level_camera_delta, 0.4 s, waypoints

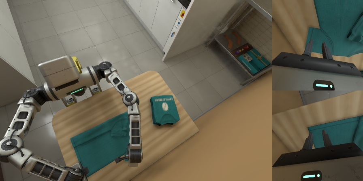R -189 915 -117, 0 100 0, -50 -1 86, 31. L 83 912 -26, 0 100 0, -3 0 100, 30. Base. Camera 1768, 11 91 41, 99 -12 0

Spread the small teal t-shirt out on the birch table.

R507534486500500500500 L512535481500506500500 B500500500
